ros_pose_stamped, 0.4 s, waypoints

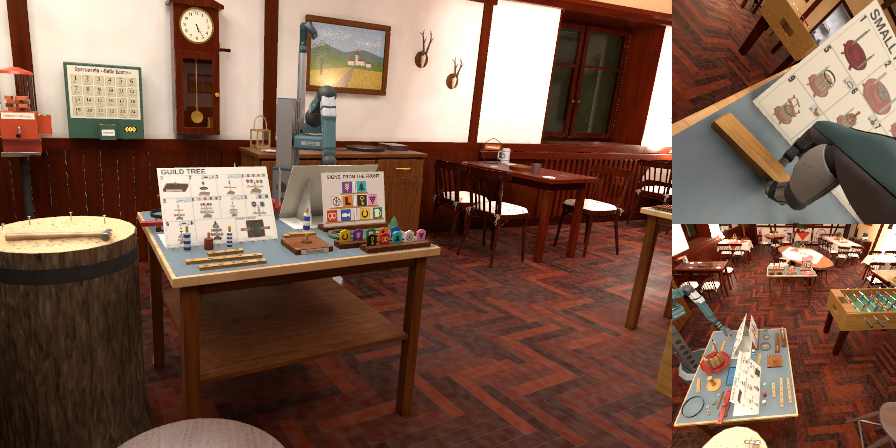R 254 -529 795, -14 -8 -99, 52 -85 0, 12, tips 16 28 124, 15 66 126, 6 43 71. Base. Camera 535 -2891 1311, -11 96 -25, 99 12 5
pose: {position: {x: 0.2540, y: -0.5286, z: 0.7954}, orientation: {x: 0.959, y: 0.271, z: -0.077, w: 0.022}}
gripper: {position: 0.0119}
thumb: {thumb_x: 0.0157, thumb_y: 0.0278, thumb_z: 0.1240}
index: {index_x: 0.0154, index_y: 0.0661, index_z: 0.1256}
middle: {middle_x: 0.0061, middle_y: 0.0434, middle_z: 0.0709}
base: {forward: 0.0000, left: 0.0000, turn_left: 0.000}

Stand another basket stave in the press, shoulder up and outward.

pose: {position: {x: 0.2939, y: -0.5049, z: 0.8665}, orientation: {x: 0.961, y: 0.272, z: -0.048, w: 0.013}}
gripper: {position: 0.0083}
thumb: {thumb_x: 0.0159, thumb_y: 0.0300, thumb_z: 0.1234}
index: {index_x: 0.0157, index_y: 0.0637, index_z: 0.1249}
middle: {middle_x: 0.0061, middle_y: 0.0433, middle_z: 0.0706}
